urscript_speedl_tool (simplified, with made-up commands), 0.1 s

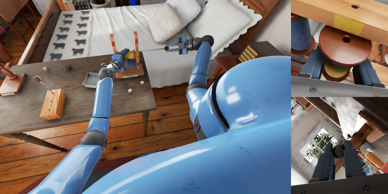R 145 506 698, -88 37 29, 12 77 -63, 20. L -113 505 631, 37 18 91, -3 -98 20, 48. Base. Camera 668, 0 84 54, 100 0 0

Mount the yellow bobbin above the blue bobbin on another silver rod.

right: speedl(in_tool([-0.009, -0.002, 0.019, 0.00, 0.00, 0.00]), a=5)
right: rq_move(255)
left: speedl(in_tool([0.045, 0.005, 0.077, 0.00, 0.00, 0.00]), a=5)
left: rq_move(151)
set_base([0.000, 0.000, 0.00])
